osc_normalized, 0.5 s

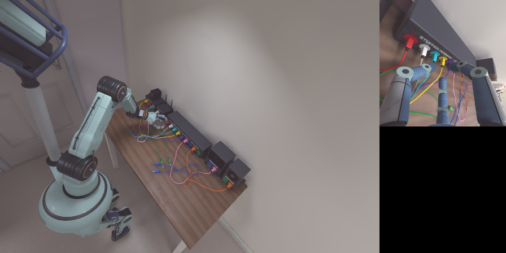R 567 123 936, 75 -44 -50, -23 -87 43, 29, tips 0 -23 146, 20 11 146, -20 12 147. Base. Camera -31 -554 1889, 56 41 -72, 72 -67 18

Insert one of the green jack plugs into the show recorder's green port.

[-0.185, -0.344, 0.062, 0.054, 0.044, -0.561, 0.58, 0.000, 0.000, 0.000, 0.000, 0.000, 0.000, 0.000, 0.000, 0.000, 0.000, 0.000, 0.000]
